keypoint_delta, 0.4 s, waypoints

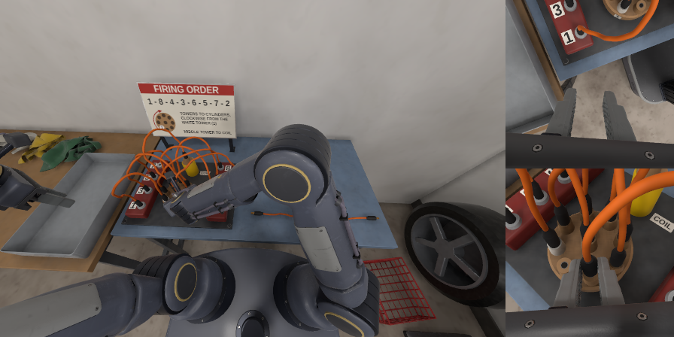R -268 563 299, -47 71 52, 74 0 67, 16. L -484 390 197, 10 98 18, 88 0 -47, 28. Base. Head 3 53. Camera 701, 0 80 60, 100 0 0

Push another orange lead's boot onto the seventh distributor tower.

R499503499513499513490499491 L500500500
